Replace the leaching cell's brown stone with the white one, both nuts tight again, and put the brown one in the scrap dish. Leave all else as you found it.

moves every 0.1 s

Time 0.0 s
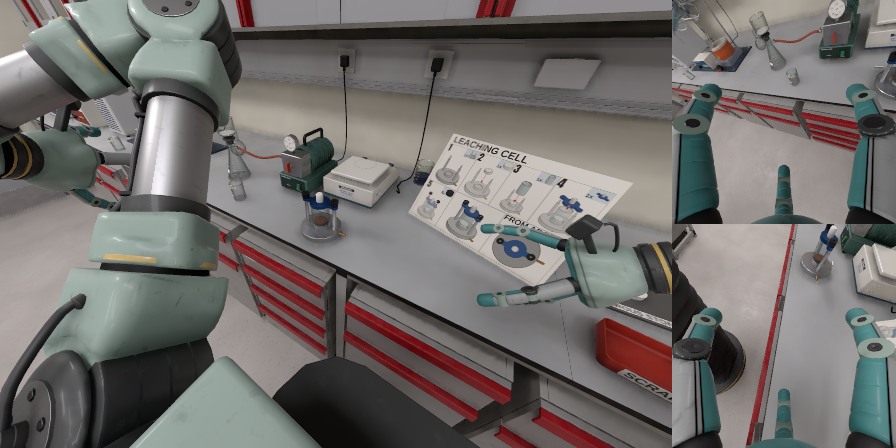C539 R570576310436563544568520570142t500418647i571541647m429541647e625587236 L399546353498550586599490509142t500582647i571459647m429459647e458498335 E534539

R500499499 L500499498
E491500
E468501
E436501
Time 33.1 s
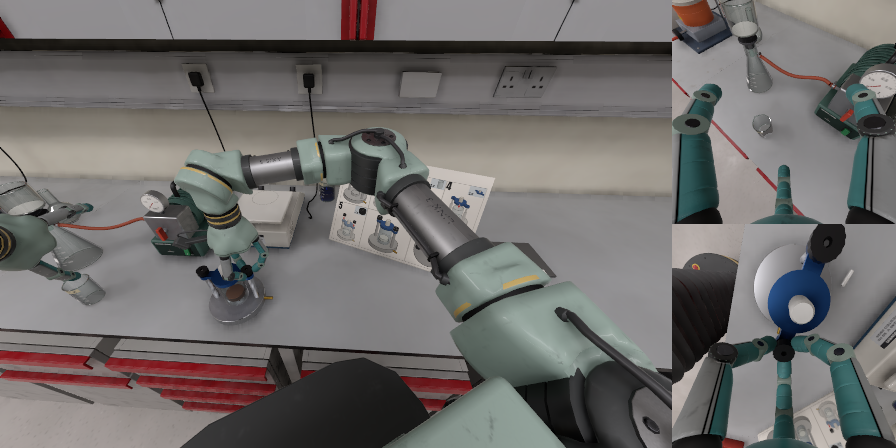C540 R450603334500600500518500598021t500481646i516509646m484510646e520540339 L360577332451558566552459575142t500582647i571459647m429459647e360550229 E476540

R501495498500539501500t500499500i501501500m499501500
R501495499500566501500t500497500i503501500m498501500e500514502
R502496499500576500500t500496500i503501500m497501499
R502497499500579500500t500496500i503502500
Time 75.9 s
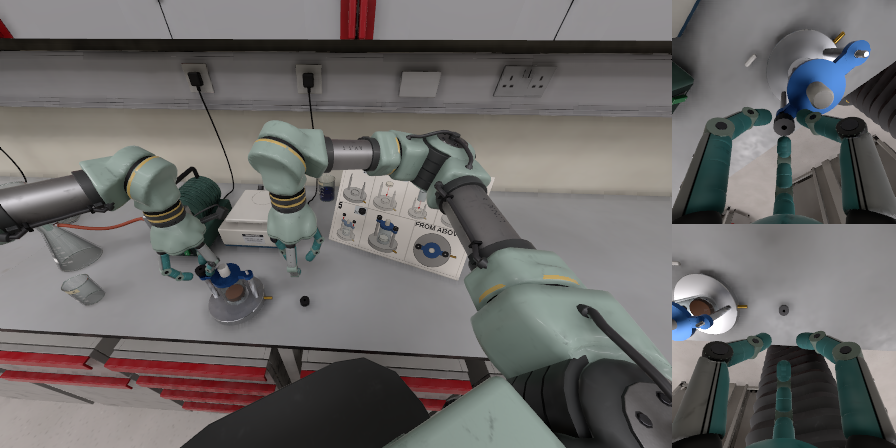C540 R481592330500600500586500449034t500475647i522512647m478512647e549543344 L423602334500600500592500461034t500525646i522487646m478488647e385537274 E476540

L500501498500580500500t500497500i497501500m503502500
L501501499500580500500t500495500i496503500m504502500
L501501499499576500500t500495500i495503500m504502500
L501500499500555500500t500495500i496503500m504502500
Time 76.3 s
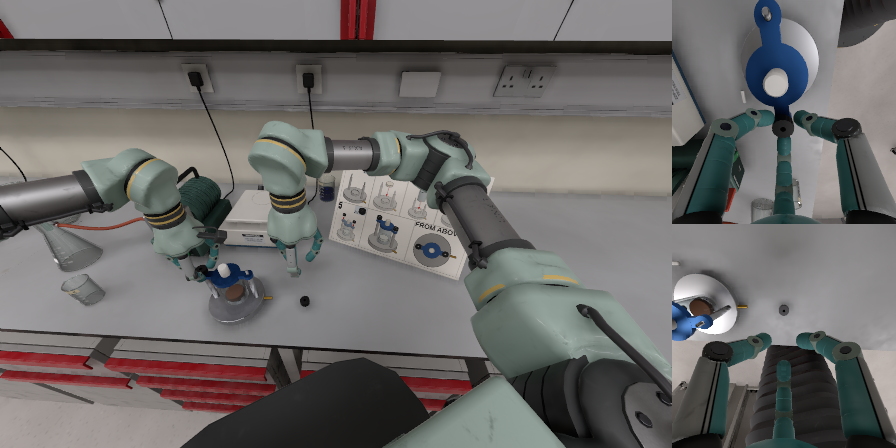C540 R481592330500600500586500449034t500475647i522512647m478512647e549543344 L423603334500600500530500405026t500521647i518490647m482490647e386534274 E476540

L500499499500527500500t500497499i496502498m505503498
L501499499500488500500t500493497i491506495m510506495
L500499499500455500500t500492496i489507494m511506494
L501499498500433500500
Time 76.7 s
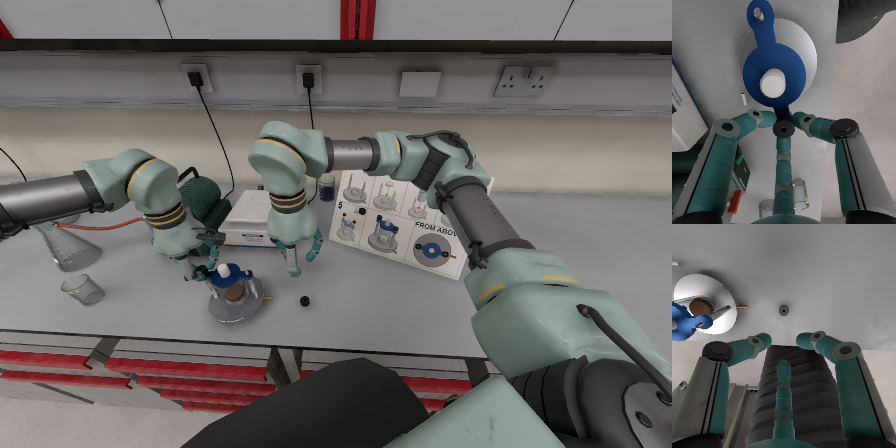C540 R481592330500600500586500449034t500475647i522512647m478512647e549543344 L423603334500600500542500409021t500518646i517491646m485491645e386534274 E476540

L501498498500424500500m508506496
L501498498500421500500t500492496i488505494m509507495e499514503
L500498499500420500500t500491496i486506493m511508494
L500498499501420500500t500489495i484507492m512509493
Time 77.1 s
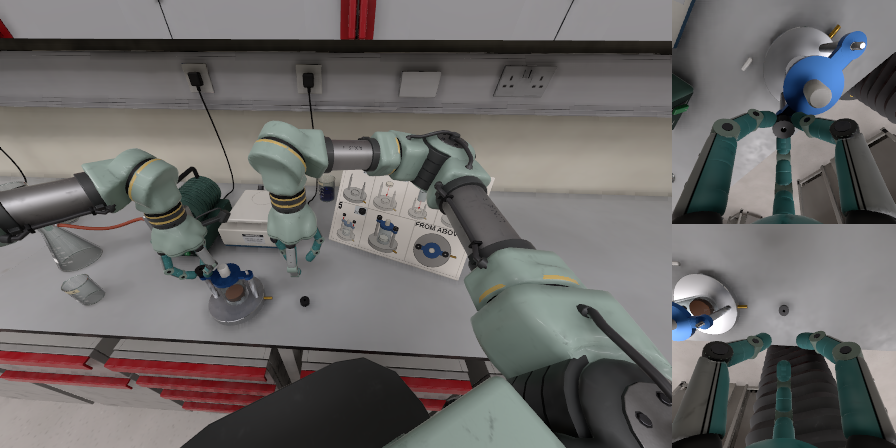C540 R481592330500600500586500449034t500475647i522512647m478512647e549543344 L423603333500600499596500474020t500518646i516491646m485491645e385537274 E476540

L500498499501420500500
L500498499501420500500i485507493
L500498499500419500500
L500498499500419500500
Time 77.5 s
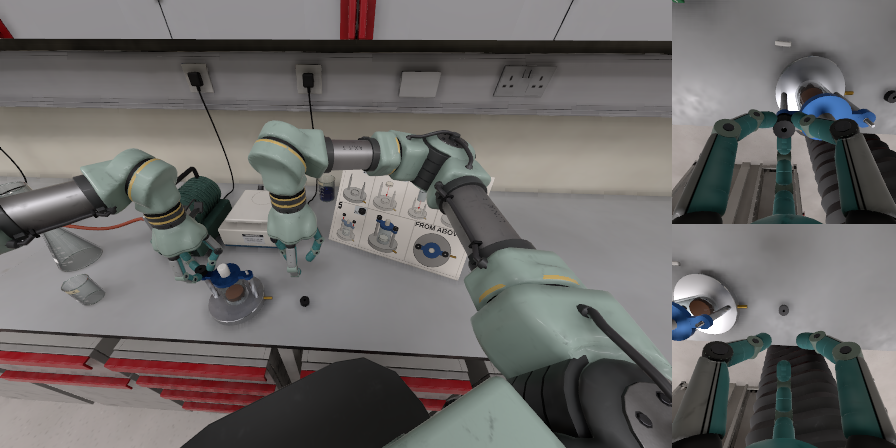C540 R481592330500600500586500449034t500475647i522512647m478512647e549543344 L423603334500600500581500559020t500518646i516491646m485492645e384541274 E476540

L500498499500419500500e501516504
L500498499500420500500
L500498498500428500500t500492496i489505495m510506495
L500497498500469500500t500497499i496502499m503502499
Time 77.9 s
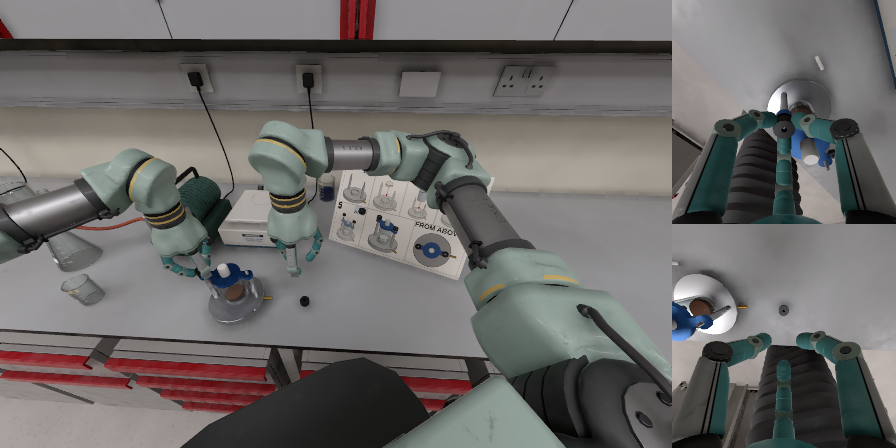C540 R481592330500600500586500449034t500475647i522512647m478512647e549543344 L423603334500600500510500600020t500518646i516491646m484491646e384546275 E476540

L500496498500517501500t500501500i501500500m499500500
L500495499500556501500t500502500i502499500m498499500
L500495499500573500500t500503499i503499499m498498499
L501496499500579500500t500503499i504498499m498498499
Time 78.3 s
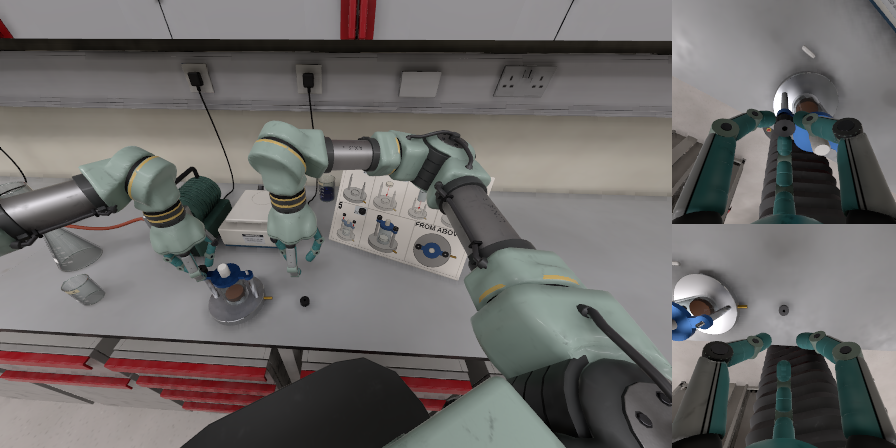C540 R481592330500600500586500449034t500475647i522512647m478512647e549543344 L423602334500600500559500581026t500521645i518490646m482490645e384543274 E476540

L501497498500580500500t500503500i503498500m498498500e503490501
L501498498500580500500i503498501m497498501
L500499498500580500500t500502501
L500499499500580500500t500502501i502499501m498498501
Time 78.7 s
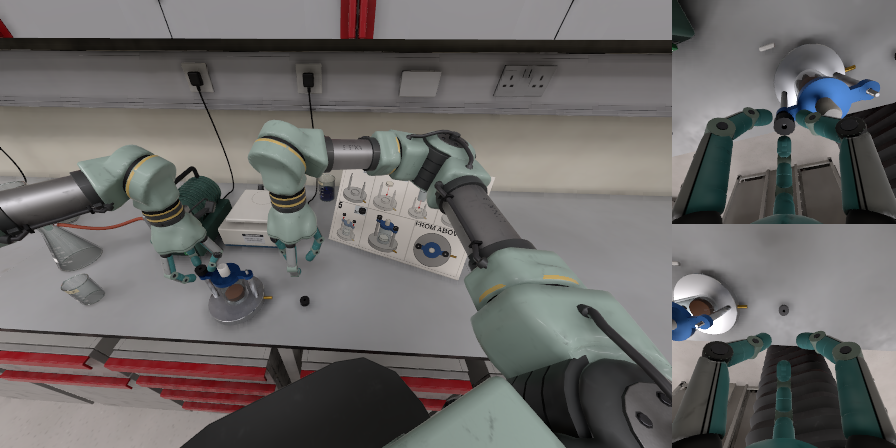C540 R481592330500600500586500449034t500475647i522512647m478512647e549543344 L423601334500600500600500505032t500524646i521488646m479488646e385538274 E476540

L500500499500580500500
L501501499500580500500i501499500
L501501499500580500500t500496500i496502500m503502500
L501501499499580500500t500495500m504503500
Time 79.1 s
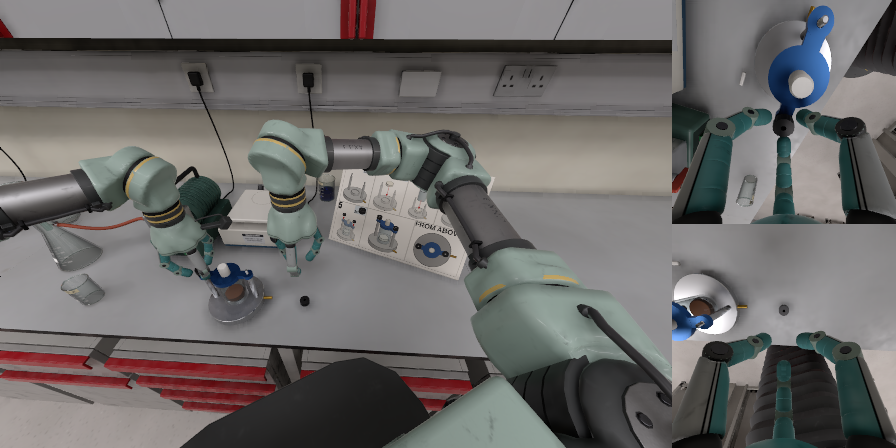C540 R481592330500600500586500449034t500475647i522512647m478512647e549543344 L423602334500600500566500425031t500523646i520488647m480488647e386535274 E476540

L500501499500576500500
L500500499500555500500m502501500
L501500498500531500500t500496499i495503498m505503498
Lt500492497i489507495m511506495
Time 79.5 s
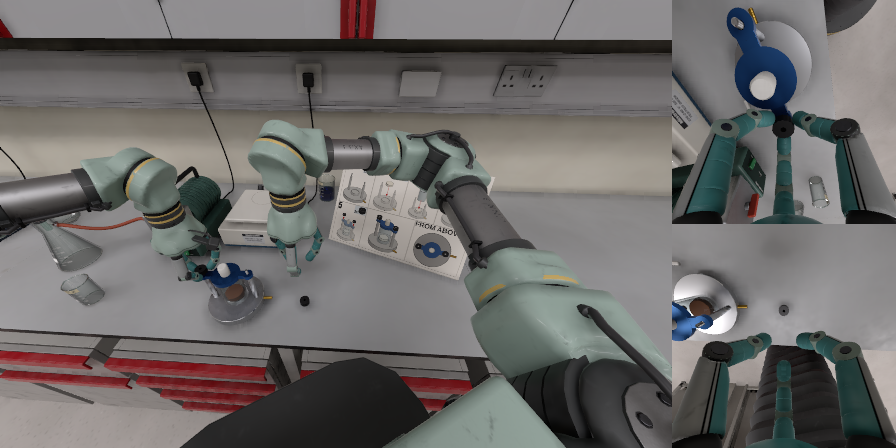C540 R481592330500600500586500449034t500475647i522512647m478512647e549543344 L423603334500600500514500401023t500519646i517490646m483491646e386533274 E476540

Lt500490495i486508493m513508493
L500498499500501500500t500493497i489506495m510505495
Li490506495
hold
hold
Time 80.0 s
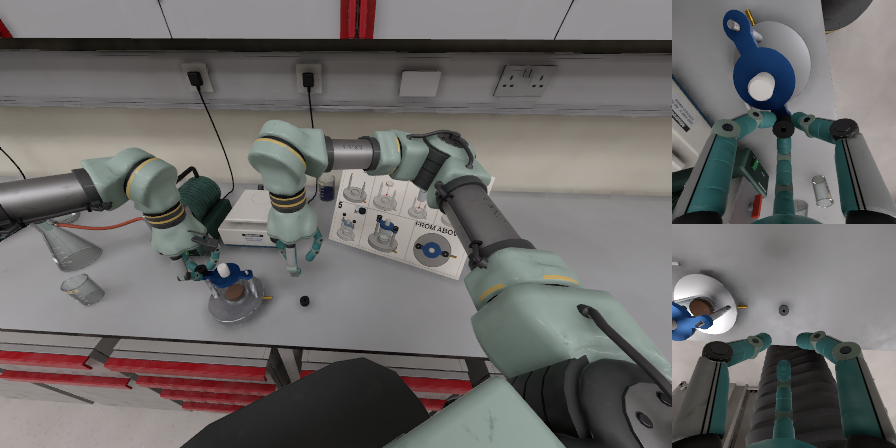C540 R481592330500600500586500449034t500475647i522512647m478512647e549543344 L423603334500600500512500401020t500518646i516490646m485491645e386533274 E476540

L501498498500475500500t500493497i489507495
L501498498500450500500
L500498498500430500500i488506494m510506495e499512503
L500498498500423500500t500492497
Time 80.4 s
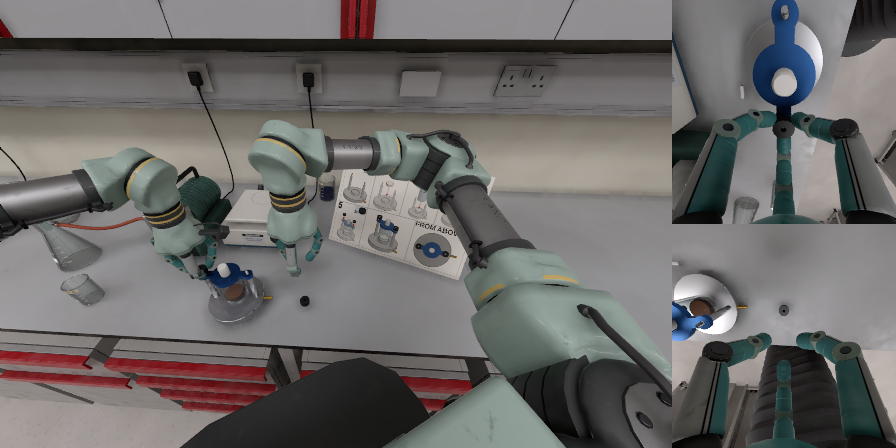C540 R481592330500600500586500449034t500475647i522512647m478512647e549543344 L423603333500600500560500420020t500518646i516491646m485491645e386534274 E476540

L500498499500421500500t500491496i486507493m512507494
L500498499500420500500t500489495i485508492m513508493
L500498499500420500500
L500498498500419501500
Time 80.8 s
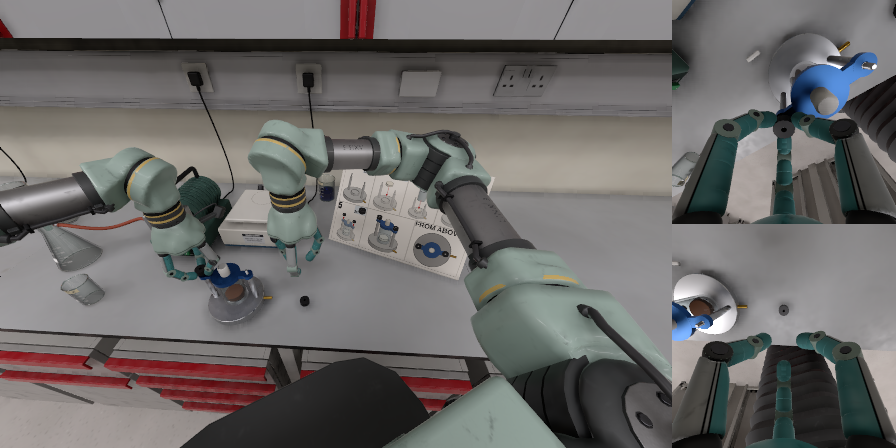C540 R481592330500600500586500449034t500475647i522512647m478512647e549543344 L423603334500600500600500495020t500518646i516491646m485492645e385538274 E476540

L500498499500419501500m513507493
L500498499500419501500e499516502
L500498499501420500500
L500498499501420500500
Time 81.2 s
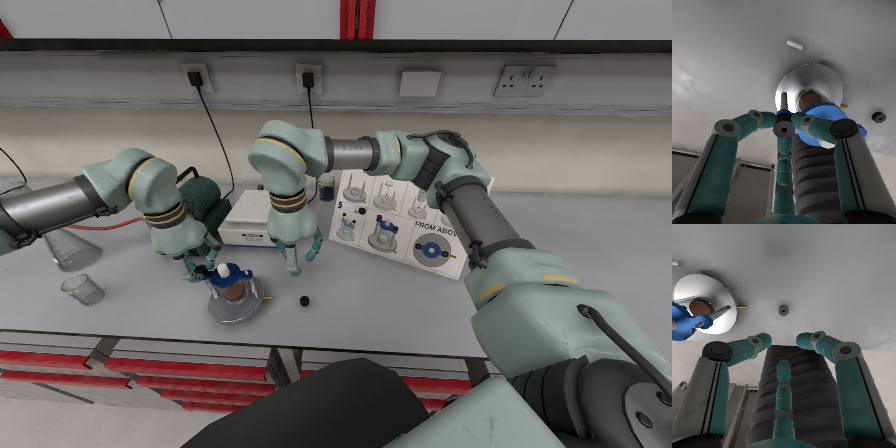C540 R481592330500600500586500449034t500475647i522512647m478512647e549543344 L423603334500600500566500575020t500518646i516491646m484492645e384542274 E476540

L500498498500420500500
L500498498500428500500t500492496i489506494m510505495
L500497499500469500500t500497499i496502499m504502499
L500496499500517500500t500501500i501500500m499500500
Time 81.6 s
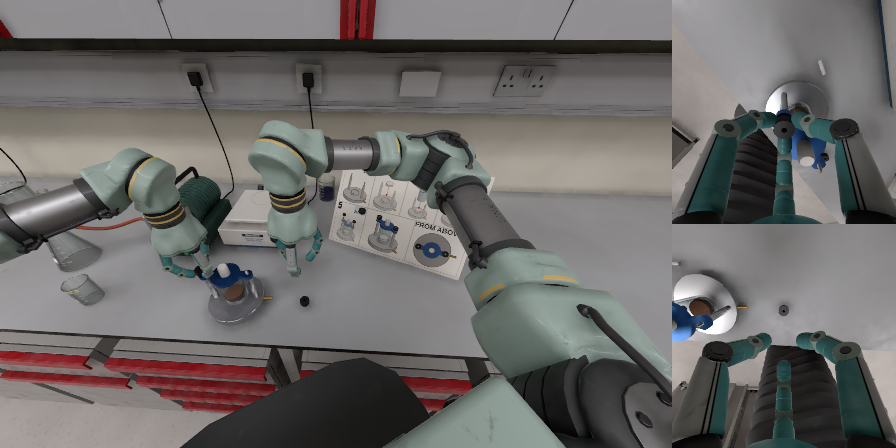C540 R481592330500600500586500449034t500475647i522512647m478512647e549543344 L423603334500600500508500600021t500519646i516490646m483492646e384546274 E476540

L500495498500556500500t500502500i502499500m499499500
L500495498500573500500t500503500i503499500m498498500
L501496498500579500500t500504500i504498500m498497500
L501497499500580500500t500505500i505498500m496497500e504489502
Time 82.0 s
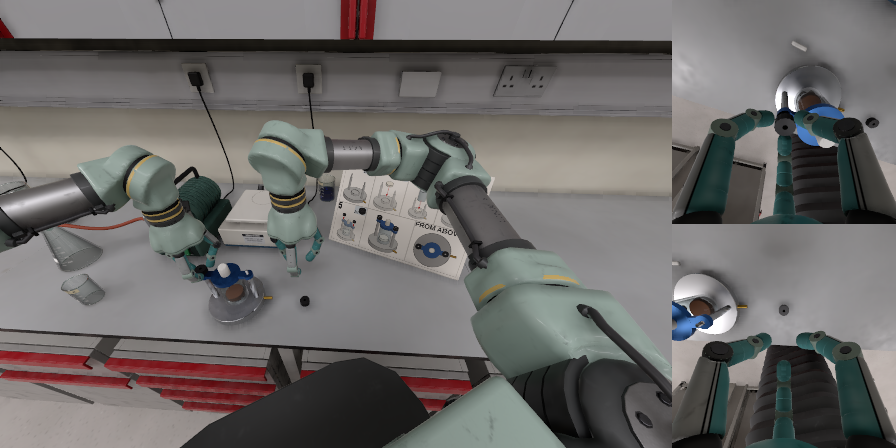C540 R481592330500600500586500449034t500475647i522512647m478512647e549543344 L423602333500600500575500566028t500523646i519489646m481490646e384541274 E476540

L501498499500580500500i504498500
L501499499500580500500t500502500m498498500
L500500499500580500500m499499500
L500500498500580500500
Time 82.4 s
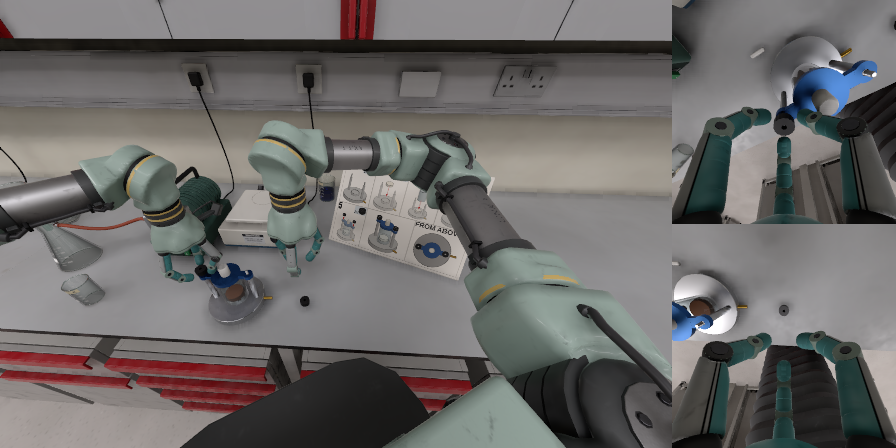C540 R481592330500600500586500449034t500475647i522512647m478512647e549543344 L423602334500600500598500482035t500526646i522487646m478488646e385537274 E476540

L500501498500580500500
L500501499500580500500t500497500i497502500m503502500
L501501499500580500500t500496500i496502500m504502500
L501500499500576500500t500496500
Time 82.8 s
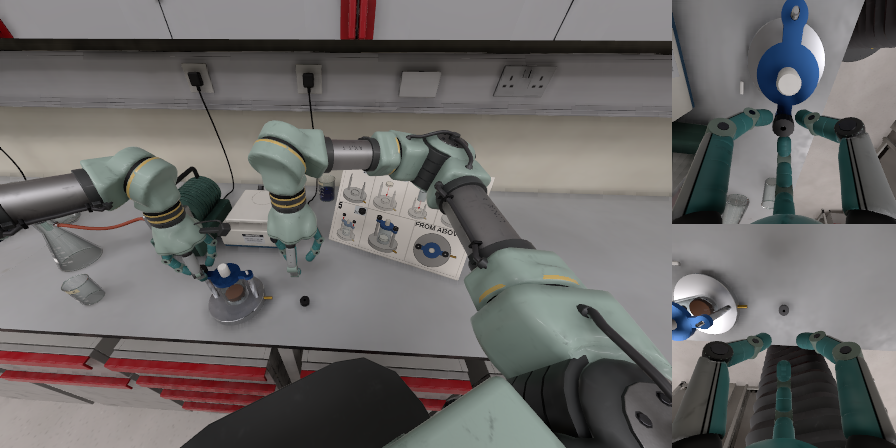C540 R481592330500600500586500449034t500475647i522512647m478512647e549543344 L423602334500600500548500412029t500523646i520489646m481489646e386534274 E476540

L501500499500555500500t500496500i496502500m504502500
L501500499500527500500t500499500i499500500m501500500
L500499499500488500500t500496499i495503498m505503498
L500499499500455500500t500492497i490506495m510506495e499510502
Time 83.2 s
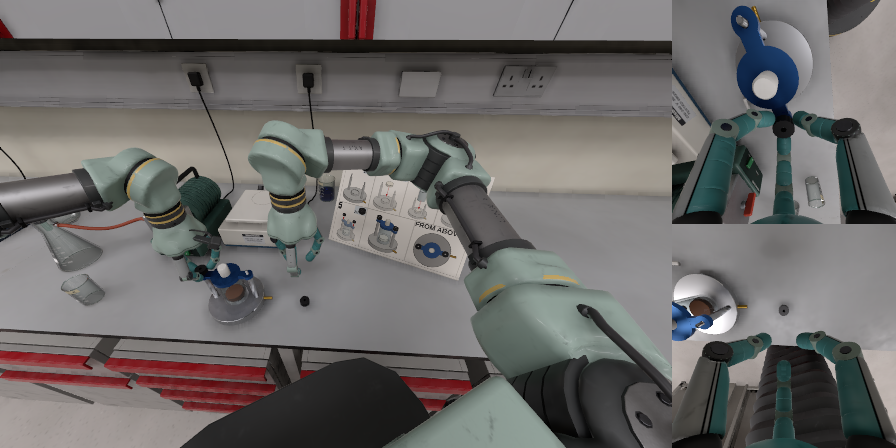C540 R481592330500600500586500449034t500475647i522512647m478512647e549543344 L423603334500600500525500403023t500520646i517490646m484490646e386533274 E476540

L500498498500433500500t500490495i487508493m513508493
L500499498500423500500t500494497i490505495m509506496
L501498498500421500500t500493497i488505495m509506495
L501498499500420500500t500492496i486505493m510507494
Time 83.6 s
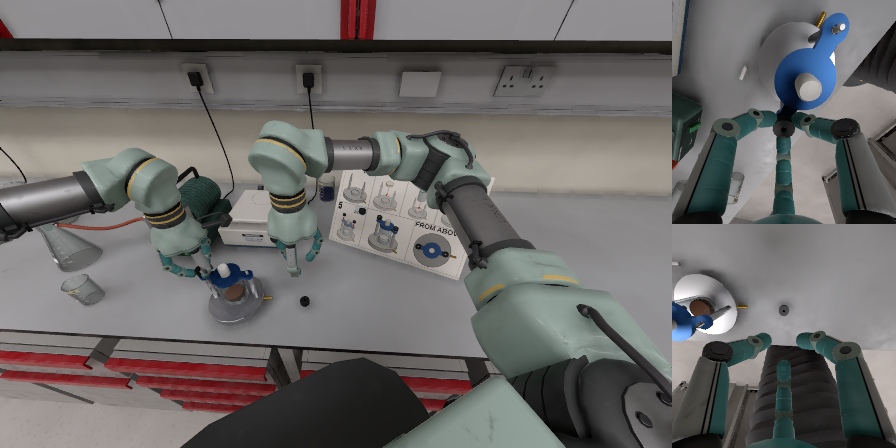C540 R481592330500600500586500449034t500475647i522512647m478512647e549543344 L423603333500600500588500453020t500518645i517492645m485491645e386536274 E476540

L501498499501420500500t500490495i485506492m512508493
L500498499501420500500
L500498499501420500500e499516503
L500498499500420500500i486506493
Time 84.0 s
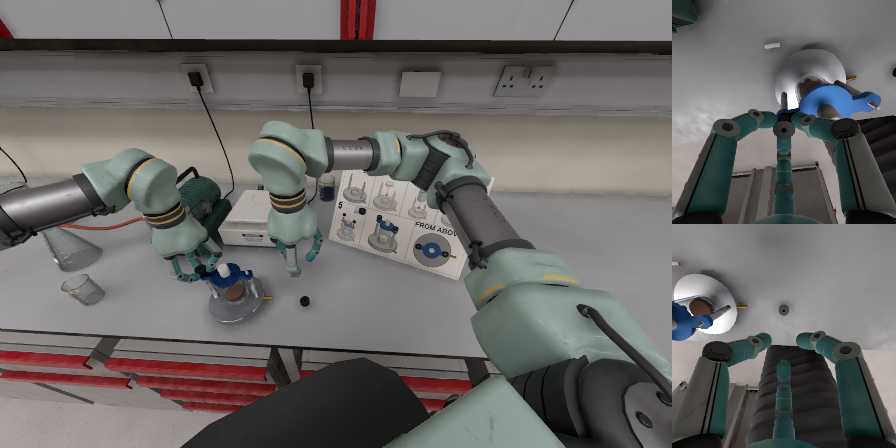C540 R481592330500600500586500449034t500475647i522512647m478512647e549543344 L423603334500600500592500539020t500518645i516491645m485492645e385540274 E476540

L500498499500419500500
L500499498500419500500
L500498499500420500500
L500497498500424500500
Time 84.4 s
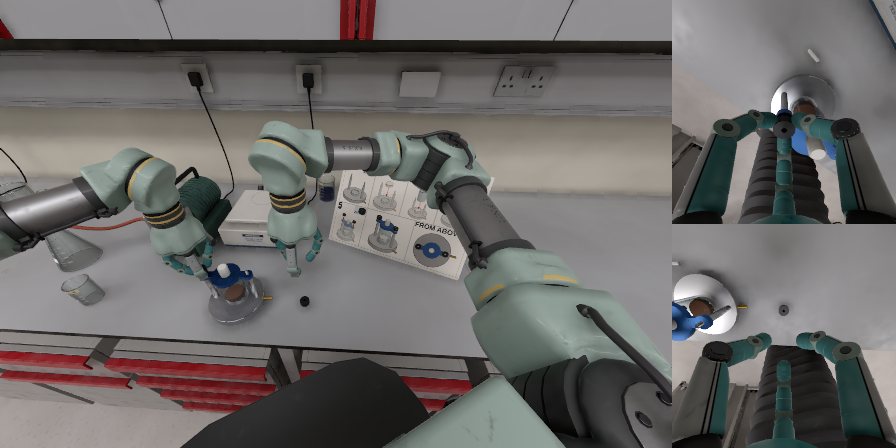C540 R481592330500600500586500449034t500475647i522512647m478512647e549543344 L423603334500600500527500596020t500518645i515491645m485492645e384544274 E476540

L500496499500445500500
L500497498500469500500
hold
hold
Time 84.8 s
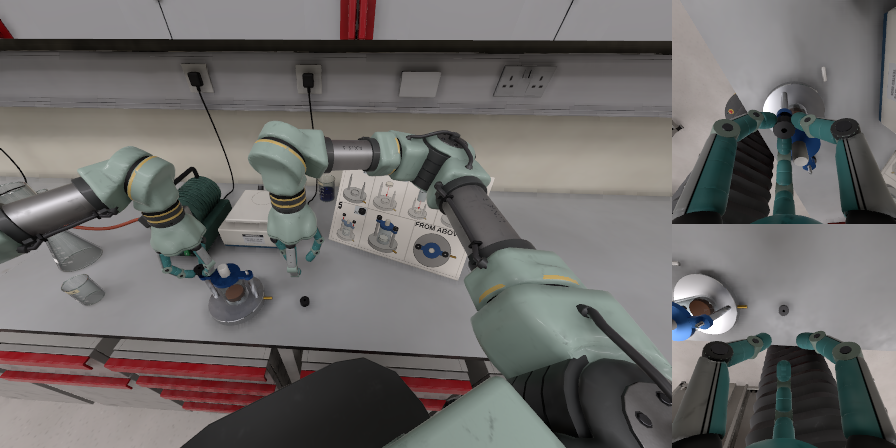C540 R481592330500600500586500449034t500475647i522512647m478512647e549543344 L423602333500600500490500599020t500518645i515491645m485492645e384546274 E476540

Lt500493497i489505495m511506494
Lt500491496i488506494m513507493
Rt500498500i502501500m498501500 L500497499t500493497i489505495m511506494
L500493499t500494498i491504496m510505496
Rm499501500 L497487499500502501500t500492497i489505495m511506494
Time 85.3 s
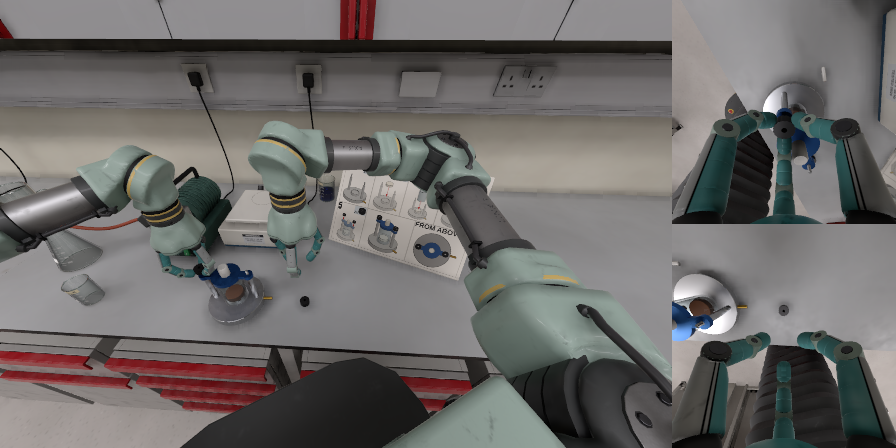C540 R481592330500600500586500449037t500473647i523513647m477513647e549543344 L423601334500600500490500599020t500519645i515491645m484492645e384546274 E476540

L491481498500506500500t500491496i488506494m513507493
L476481497500516500500t500494497i492504496m509504495
L458487496500529500500m509504496
L444499495500541500500
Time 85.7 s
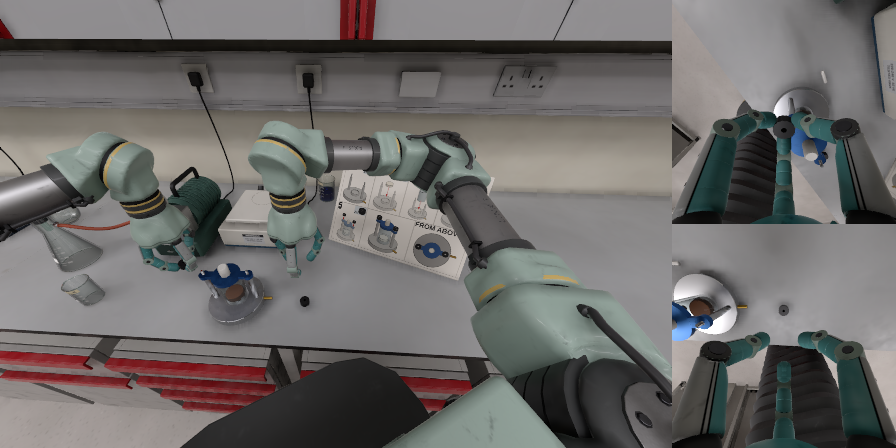C540 R481592330500600500586500449038t500473647i523513647m477513647e549543344 L414596333500600500510500600020t500518645i516491645m485491645e382541272 E476540

L438514495500549500500i490505495m510505495
L443532495500553500500t500493497i488506495m511506495
L454550496500554500500t500491496i487507493m513507493
L467563497500551500500i486507493m513508493
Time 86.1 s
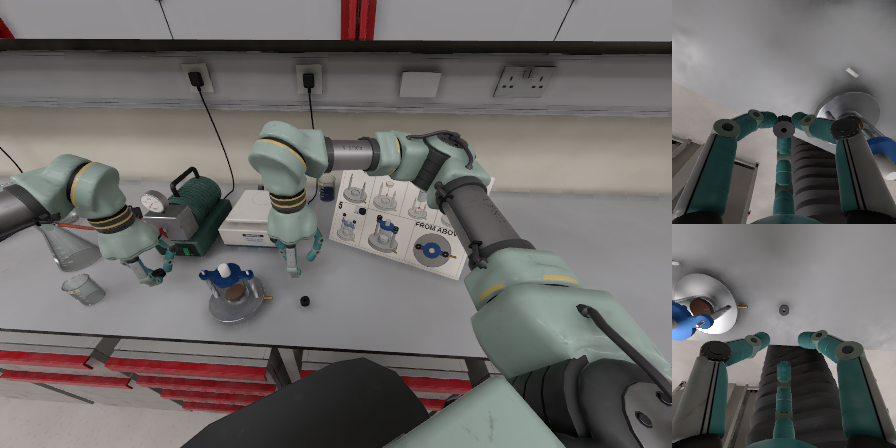C540 R481592330500600500586500449038t500473647i523513647m477513647e550543344 L397608333500600499563500578020t500518645i516491645m485491645e377543265 E476540

L477568498500544501500
Re499501500 L485564498501533501500e499539501
L492553498501520501500e501534502
L497539498501510500500e502527502
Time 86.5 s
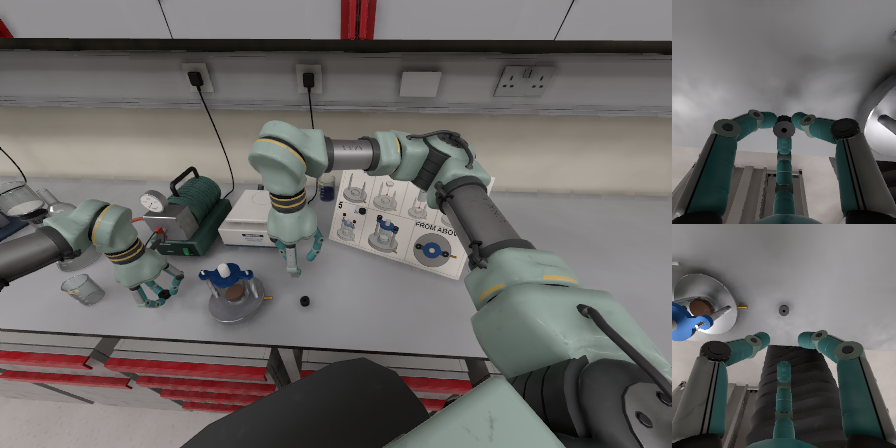C540 R481592330500600500586500449038t500473647i523513647m477513647e550543344 L391627332500600500586500551020t500518645i516491645m485492645e375554264 E476540

L500524498e503518504
R496498499 L501512499t500495498i493503497m507504497
R488499500 Lt500499500i499500500m501500500
R473499501 Lt500502500i501499500m499499500
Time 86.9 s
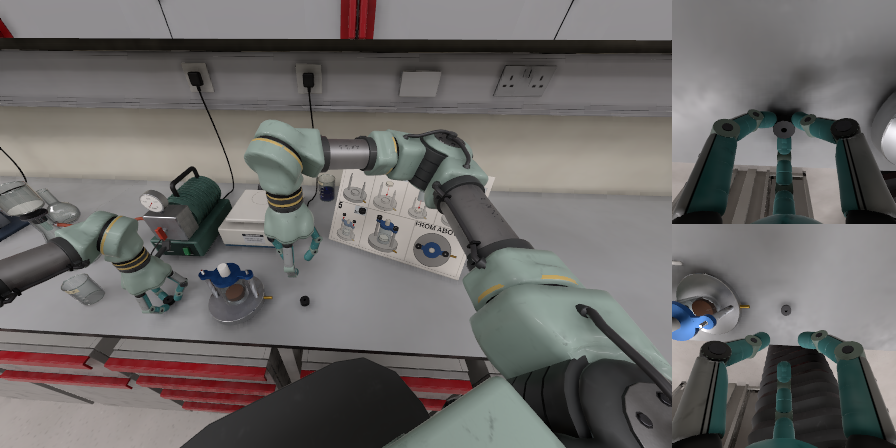C540 R479592331500600500586500449038t500473647i523513647m477513647e548543344 L391632332500600500587500550022t500519646i517491646m484491646e375558265 E476540

R455499502 Lt500503500i502499500m498499500
R438500502 L500495499t500503500i502499500m498499500
R428500502 L500488499t500502500m498499500
R424500502500499500500 L500476499i502499500m497499500
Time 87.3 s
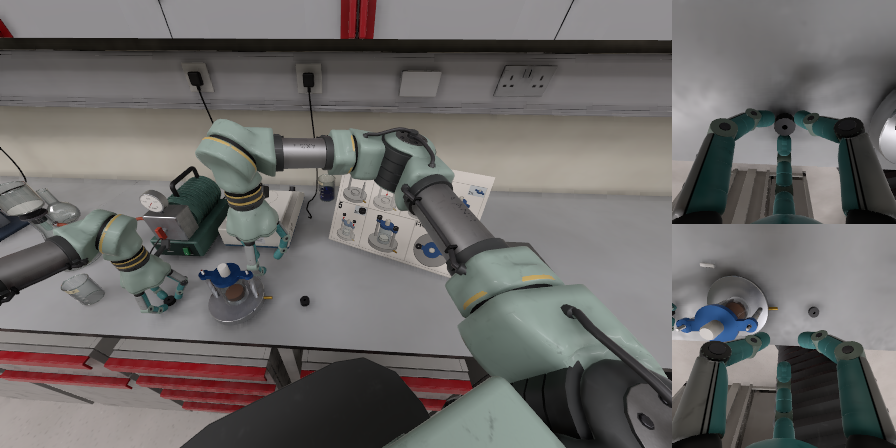C540 R460592332500600500586500449038t500473647i523513647m477513647e532541342 L391631332500600500587500550027t500522646i518490646m482490646e375558264 E476540

R425500502e427499477 L501461499t500502500i503498500m497498500
R436500502e436501476 L502446498t500502501m497498501
R451499501 L503434499t500502501i502499501
R469499501 L503429499t500502501
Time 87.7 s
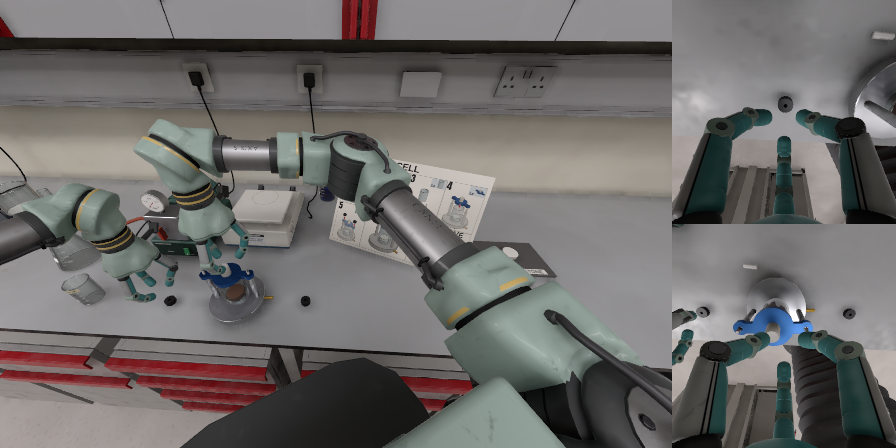C540 R440592333501600499587499450038t500473647i523513647m477513647e511541336 L392614332500600500587500550033t500524646i521488646m479488646e375549264 E476540

L503428499
R495499500 L503436499i501500500
L502450499
L502467499
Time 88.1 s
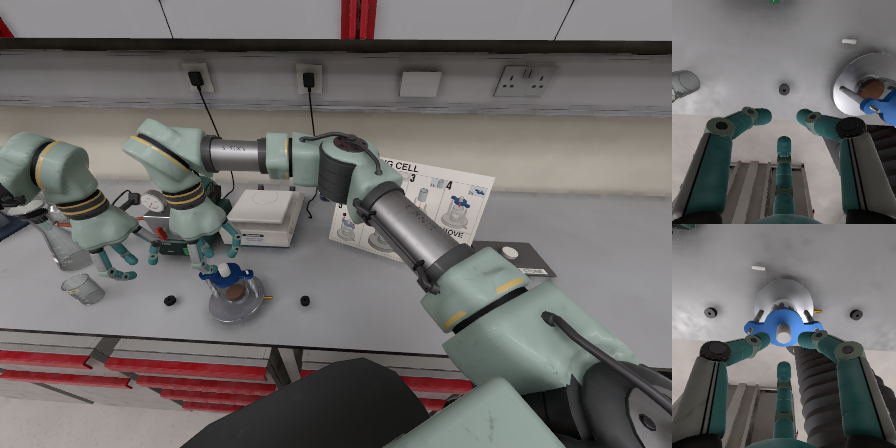C540 R436592333500600500587500450038t500473647i523513647m477513647e507540334 L392595332500600500587500550034t500525647i522488647m479488647e376536263 E476540

L501482499
hold
hold
hold
hold
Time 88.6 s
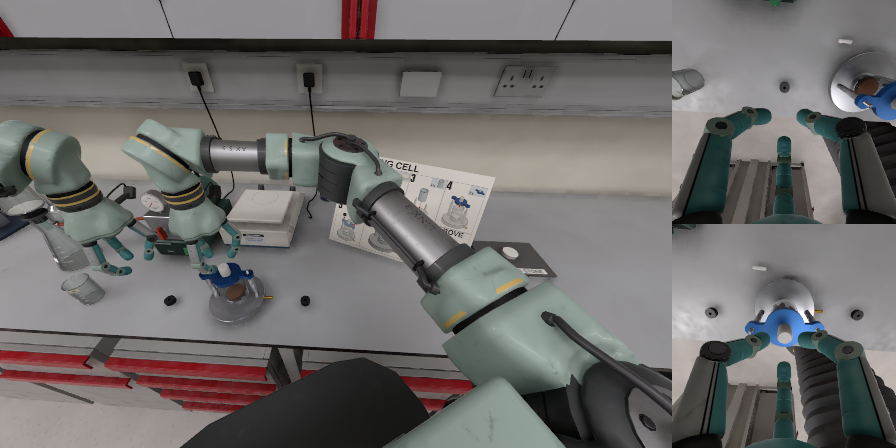C540 R436592333500600500587500450038t500473647i523513647m477513647e507540334 L392592332500600500587500550034t500525647i522488647m479488647e377534263 E476540

hold
hold
R502498499 L502498500
R503498500 L503498500
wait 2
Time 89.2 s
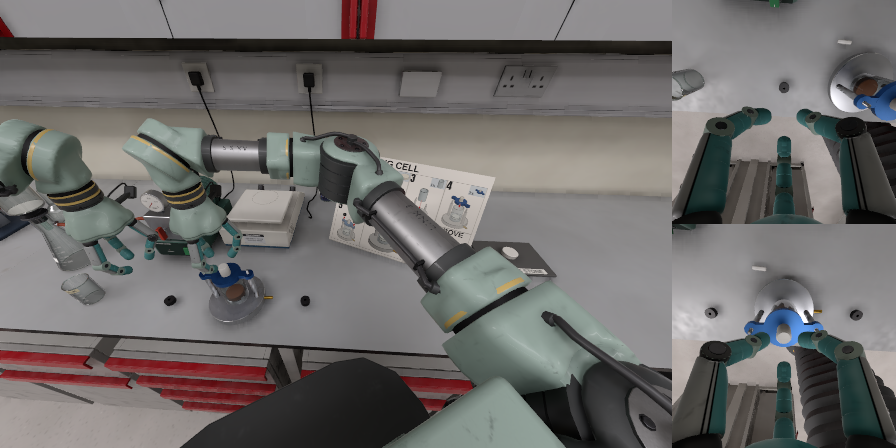C540 R437592334500600500587500450038t500473647i523513647m477513647e507540334 L392592332500600500587500550034t500525647i522488647m479488647e377534263 E476540

hold
hold
R501505499t500503500i497499500m502499500 Lt500504500i503498500m496497500
R501511499t500505498i495497498m505497498 Lt500513500i510493500m489493500
R502520499t500502500i498499500m502499500 Lt500519500i516490500m483490500
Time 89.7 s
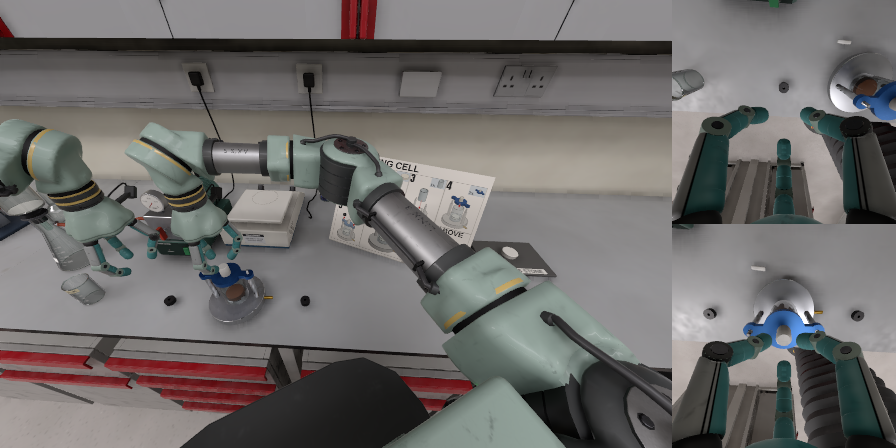C540 R437594334500600500587500450031t500476646i520512646m479512646e507541334 L392592332500600500587500550049t500533647i527484647m473484647e377534263 E476540

R502524500t500505498i494497498m505497498
R502521500t500499501i501500501m499500501
R502515500t500503501i498499501m502499501
R502508499t500503501i497498501m502499501
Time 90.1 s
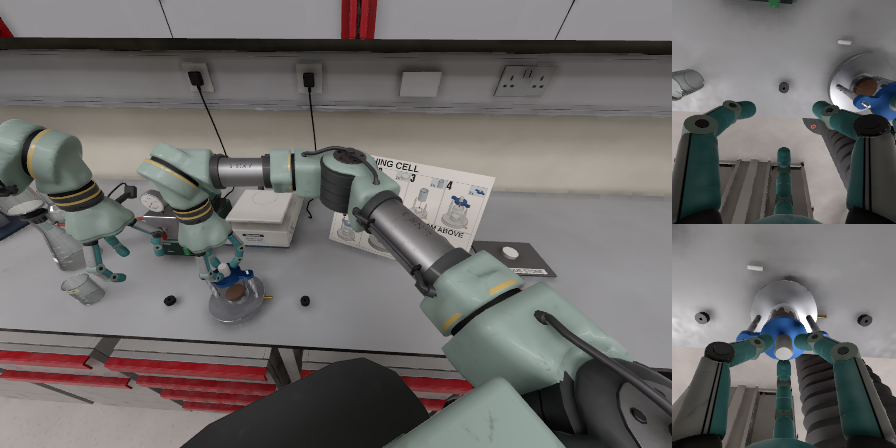C540 R437601334500600500587500450028t500478647i519511647m481511647e507546334 L392592332500600500587500550073t500545647i538478647m461478647e377534263 E476540

Rt500505500m504498500
R502501499t500506500i495497500m504497500
Rt500504500m504498500
Rt500503499i496498498m503498499
R502498499t500506496i491495494m508496495
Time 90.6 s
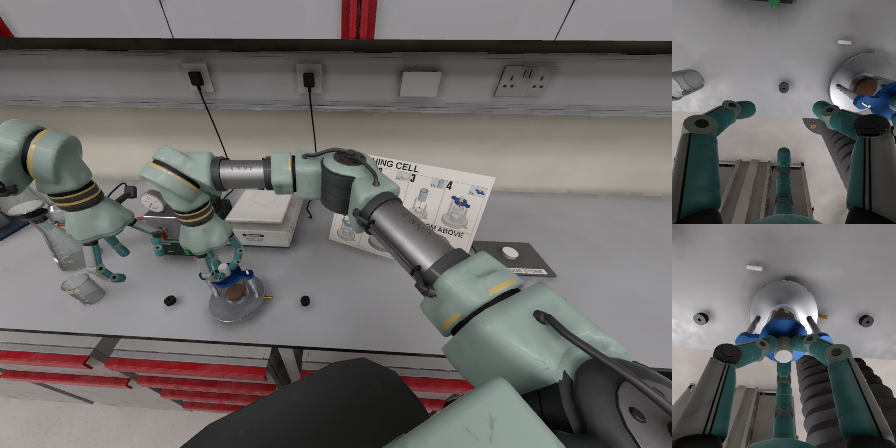C540 R437602334500600500587500450019t500483647i515509647m484509647e508547335 L392592332500600500587500550074t500545647i539478647m461478647e377534263 E476540

R502496499t500510494i486492491m513493492
R501491499t500511494m513493492
R501482499
R502474499m513493493
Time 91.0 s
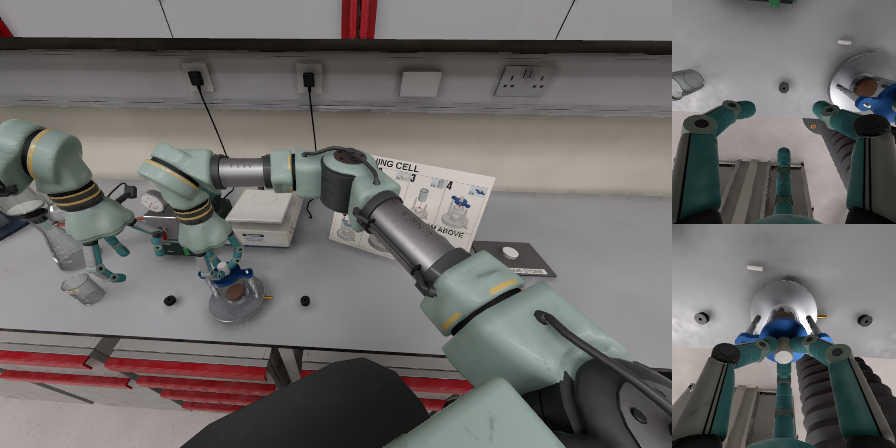C540 R437600334500600500587500450016t500484646i514508646m486508645e507546334 L392592332500600500587500550074t500545647i539478647m461478647e377534263 E476540

R508468499i486492492m513492493
R518467500t500511495
R537474502
R555483503e549496520
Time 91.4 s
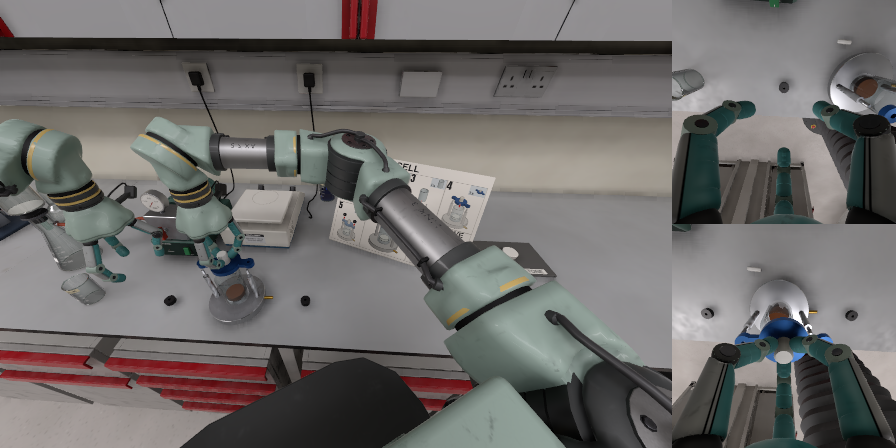C540 R441591334500600500587500450016t500484646i514508646m485508645e512539336 L392592332500600500587500550074t500545647i539478647m461478647e377534263 E476540

R572492504
R581499505
R585506505500500499500
R584513504
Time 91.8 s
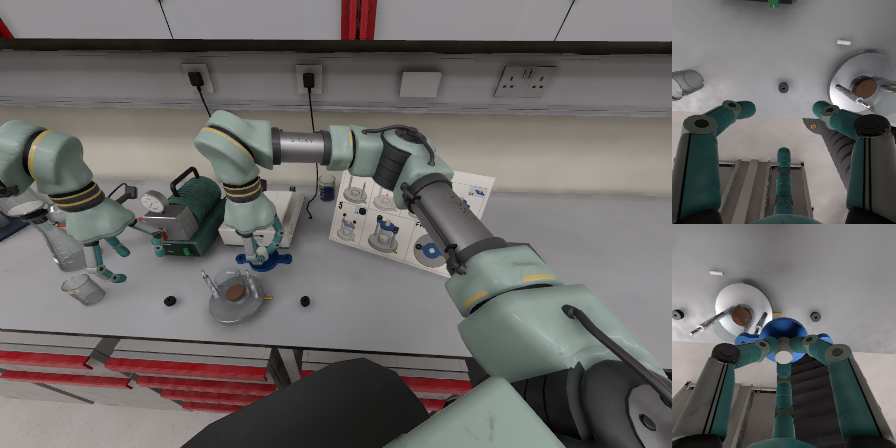C540 R465590335499600500587501450016t500484646i514508646m485508645e534541343 L392592332500600500587500550074t500545647i539478647m461478647e377534263 E476540

R582522503
R580530503
R579535504
R578537504
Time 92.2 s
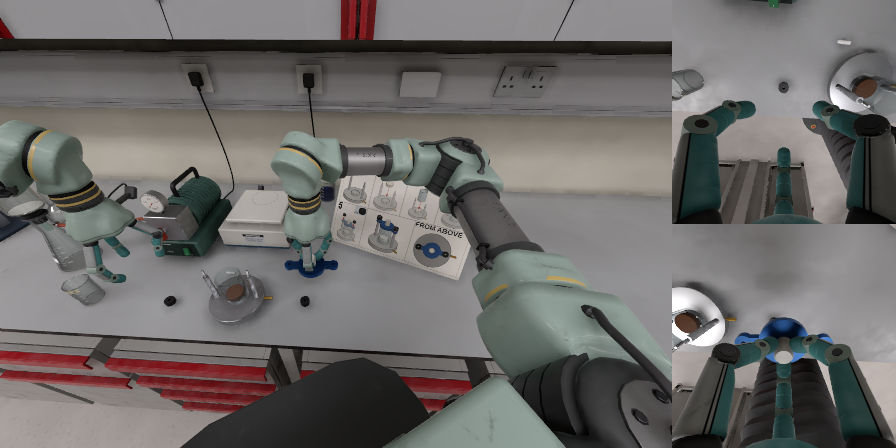C540 R490599337500600500587500450016t500484646i514508646m485508645e560547344 L392592332500600500587500550074t500545647i539478647m461478647e377534263 E476540

R577538504
R573539503
R561542502
R545544501
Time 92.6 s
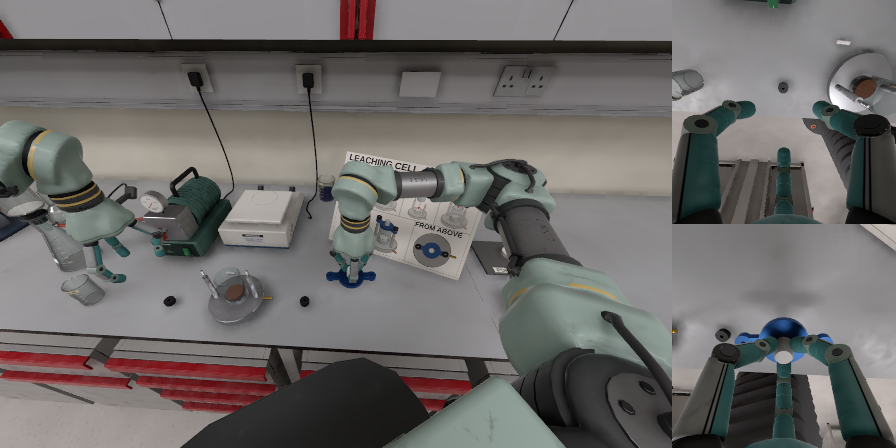C540 R514612338500600500587500450016t500484646i514508646m485508645e584554338 L392592332500600500587500550074t500545647i539478647m461478647e376534263 E476540

R527542500
R513538500
R504527500
R501518499t500508496i490493494m510494494 L501499499
